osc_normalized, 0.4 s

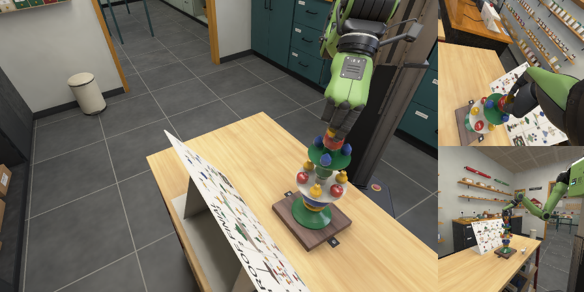R 552 -208 1083, 0 -7 -100, 100 -9 0, 10, tips 17 30 124, 17 65 125, 7 44 63, -10 43 56. Camera 975 -286 1403, -68 -28 -67, -31 95 -8

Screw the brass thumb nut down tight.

[-0.004, -0.013, -0.007, 0.101, -0.013, -0.167, 1.00, 0.000, 0.000, 0.000, 0.000, 0.000, 0.000, 0.000, 0.000, 0.000, 0.000, 0.000, 0.000]
